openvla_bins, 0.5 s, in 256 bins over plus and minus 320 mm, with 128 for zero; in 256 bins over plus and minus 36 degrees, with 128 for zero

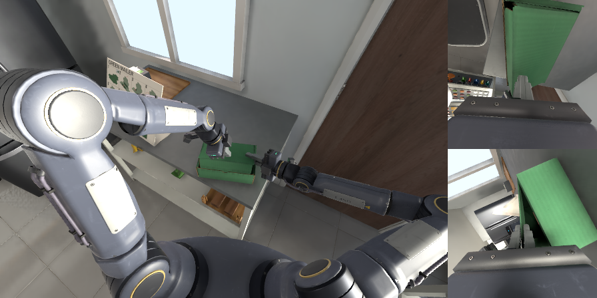R 100 31 729, -80 -32 51, -1 86 52, 6. L 14 17 680, 37 45 82, 12 -89 43, 0. Base. Head 8 52. Camera 705, 0 -62 -79

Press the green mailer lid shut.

128 128 128 129 128 128 2 127 126 131 123 126 128 0 128 128 128 128 128
